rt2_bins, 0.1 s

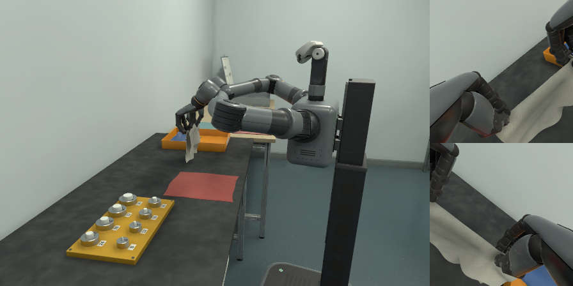R 611 -31 170, -2 8 -100, 95 32 0, 0, tips 16 44 121, 24 56 124, 6 57 123, -13 53 121. L 576 131 183, 5 -9 -99, -99 -10 -4, 0, tips 17 -40 122, 24 -48 124, 6 -48 125, -13 -48 121. Base. Camera -72 1352 523, 37 -89 -28, -92 -39 2

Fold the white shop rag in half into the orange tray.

0 128 128 128 128 128 128 255 128 128 128 128 128 128 128 128 128 128 128 128 128 128 128 128 128 128 255 128 128 128 128 128 128 128 128 128 128 128 128 128 128 128
